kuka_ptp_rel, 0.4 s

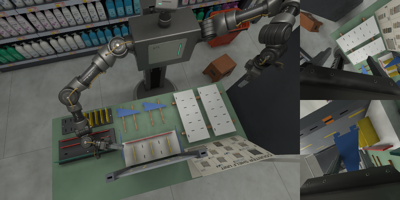R joints 62 63 -107 71 32 58 2, 562 -385 133, 37 92 -12, -24 -4 -97, 54. L joints 158 50 -135 126 -78 38 -161, 381 379 378, 0 0 -100, 71 -70 0, 110. Torso joints 695. Base. Camera 667 -220 1109, -35 8 -93, 23 97 -1

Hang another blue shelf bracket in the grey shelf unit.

R: PTP_REL {A1 -4.35, A2 -5.61, A3 7.96, A4 -10.80, A5 1.86, A6 7.15, A7 3.60}
R: GRIP(44.0)
L: PTP_REL {A1 0.09, A2 0.01, A3 0.05, A4 0.13, A5 -0.01, A6 0.05, A7 0.12}
